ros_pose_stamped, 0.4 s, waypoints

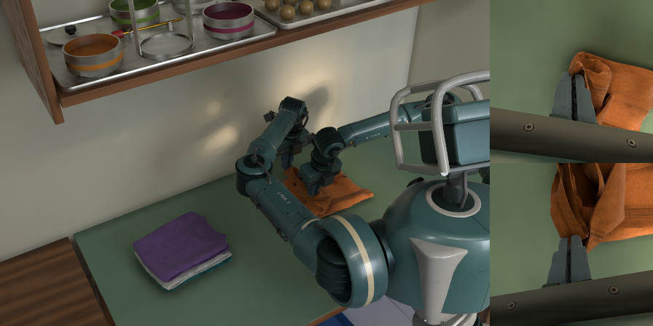R 466 61 100, 28 3 -96, 15 -99 1, 3. L 605 78 104, 14 2 -99, 14 -99 0, 3. Base. Camera -573 641 1075, 76 -28 -59, -37 -93 -4
right_pose: {position: {x: 0.4661, y: 0.0611, z: 0.1002}, orientation: {x: -0.987, y: -0.077, z: -0.143, w: 0.006}}
right_gripper: {position: 0.0026}
left_pose: {position: {x: 0.6049, y: 0.0777, z: 0.1041}, orientation: {x: -0.995, y: -0.071, z: -0.073, w: 0.004}}
left_gripper: {position: 0.0028}
base: {forward: 0.0000, left: 0.0000, turn_left: 0.000}

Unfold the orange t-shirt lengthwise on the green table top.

right_pose: {position: {x: 0.4661, y: 0.0614, z: 0.1003}, orientation: {x: -0.987, y: -0.076, z: -0.144, w: 0.011}}
right_gripper: {position: 0.0055}
left_gripper: {position: 0.0054}
base: {forward: -0.0093, left: 0.0620, turn_left: 0.000}
